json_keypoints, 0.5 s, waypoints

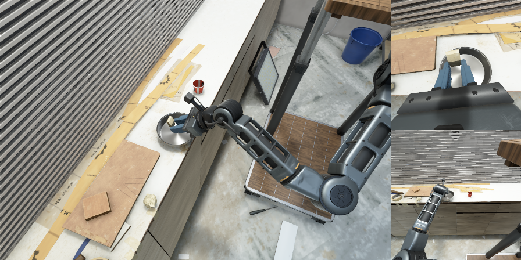R 604 -606 986, 6 -77 -64, -100 -8 1, 26. Camera 1020 -349 1691, -50 -22 -83, -40 92 0
{"arm": {"points": [597.3, -514.3, 1063.2, 627.0, -604.4, 986.3, 581.5, -608.1, 986.6]}}

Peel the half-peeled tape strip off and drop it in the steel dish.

{"arm": {"points": [580.8, -528.2, 1061.1, 608.1, -618.7, 984.4, 567.4, -622.0, 984.6]}}
